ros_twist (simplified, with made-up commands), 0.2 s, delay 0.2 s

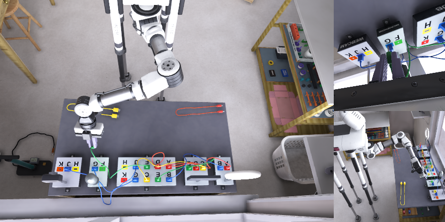R 772 -262 945, 47 0 -88, 15 99 8, 11. Base. Camera 1049 -52 1980, -38 13 -92, 8 99 10

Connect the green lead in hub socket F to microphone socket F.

twist: {linear: {x: 0.128, y: 0.048, z: -0.119}, angular: {x: -0.12, y: -0.35, z: 0.10}}
gripper: {position: 0.000}
cmd_vel: {linear: {x: 0.000, y: 0.000}, angular: {z: 0.00}}
